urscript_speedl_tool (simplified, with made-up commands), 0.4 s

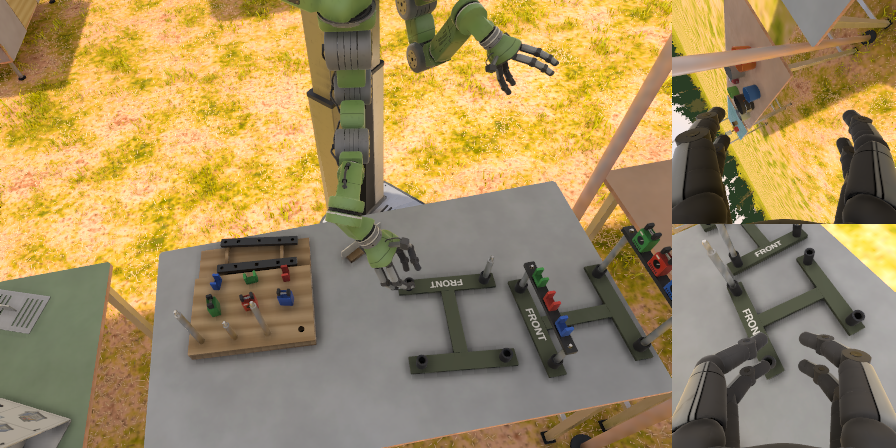R 92 1003 543, 56 79 -23, -39 1 -92, 34, tips 18 -25 147, 18 25 147, -18 25 146, -18 -25 146. L 478 856 1082, 72 63 -28, -48 75 45, 126, tips 18 74 147, 18 -74 147, -18 -74 147, -18 74 147. Base. Camera 1139, -7 81 58, 100 9 0

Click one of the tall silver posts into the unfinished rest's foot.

right: speedl(in_tool([-0.156, 0.113, -0.141, -0.40, 0.02, 0.52]), a=5)
right: rq_move(186)
right: set_thumb([0.000, 0.000, 0.000])
right: set_index([0.000, 0.000, 0.000])
right: set_middle([0.000, 0.000, 0.000])
right: set_ring([0.000, 0.000, 0.000])
left: speedl(in_tool([0.000, 0.000, 0.000, 0.00, 0.00, 0.00]), a=5)
left: rq_move(0)
left: set_thumb([0.000, 0.000, 0.000])
left: set_index([0.000, 0.000, 0.000])
left: set_middle([0.000, 0.000, 0.000])
left: set_ring([0.000, 0.000, 0.000])
set_base([0.000, 0.000, 0.000])
